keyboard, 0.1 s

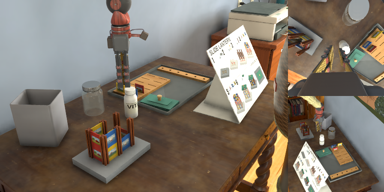R -87 453 1024, 0 100 -1, 0 1 100, 20. Base. Camera 629, -1 45 89, 100 3 0

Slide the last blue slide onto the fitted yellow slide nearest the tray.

> d2 w20 e4
